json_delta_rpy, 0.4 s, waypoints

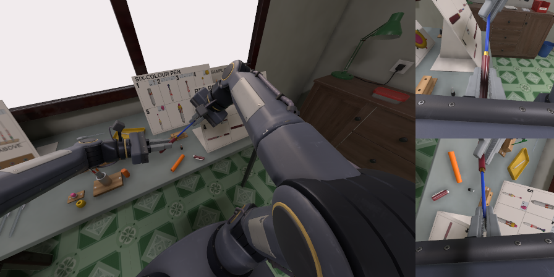R 414 -187 215, 51 36 -78, 67 39 63, 5. L 419 -77 149, -6 -96 -26, -100 7 0, 12. Base. Camera 43 -39 526, 62 -34 -71, -48 -88 0

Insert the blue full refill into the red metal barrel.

{"right": {"position": {"x": 0.0, "y": 5.0, "z": -3.1}, "rotation": {"roll": -0.2, "pitch": -0.1, "yaw": -0.3}, "grip": 0.00}, "left": {"position": {"x": 0.0, "y": 0.1, "z": 0.1}, "grip": 0.00}, "base": {"forward": 0.0, "left": 0.2, "turn_left": 0.0}}
